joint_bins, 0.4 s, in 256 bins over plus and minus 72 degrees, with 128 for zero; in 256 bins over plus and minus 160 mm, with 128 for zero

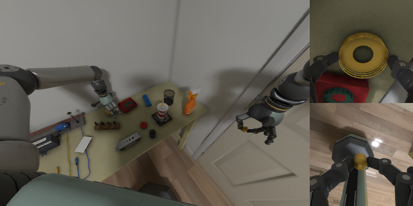R joints -25 130 27 124 -65 27 -100, 434 -338 234, 0 0 -100, -37 -93 0, 13, tips 0 -17 145, 23 78 146, 0 13 145, -23 77 145. L joints 102 50 -126 77 -66 13 -3, 576 437 42, 0 0 -100, 51 86 0, 69, tips 0 47 145, 23 -96 135, 0 -39 146, -23 -96 135. Torso joints 801. Base. Head 10 46. Camera 135 15 639, 68 12 -72, 17 -98 0

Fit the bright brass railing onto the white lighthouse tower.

128 128 128 128 128 128 128 0 128 128 128 128 128 128 128 128 128 128 128 128 140 124 137 140 112 130 140 108 128 128 128 128 131 130 128 128 128 128 131 130 128 128 128 128 128 128
